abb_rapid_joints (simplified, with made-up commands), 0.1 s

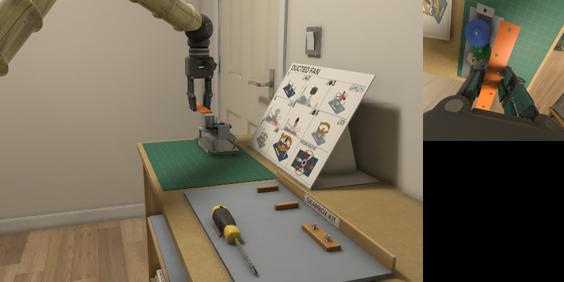R joints 137 -6 -6 71 9 -67 -51, 903 -199 141, 0 0 -100, -74 68 0, 31. Torso joints 484. Base. Camera -169 -917 360, 82 52 -25, 53 -85 -1
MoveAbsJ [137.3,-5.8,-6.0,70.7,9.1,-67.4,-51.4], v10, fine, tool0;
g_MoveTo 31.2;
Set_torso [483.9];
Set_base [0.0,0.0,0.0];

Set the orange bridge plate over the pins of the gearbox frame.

MoveAbsJ [137.0,-5.4,-6.1,70.3,8.9,-67.4,-51.6], v20, fine, tool0;
g_MoveTo 21.8;
Set_base [0.1,0.0,0.0];
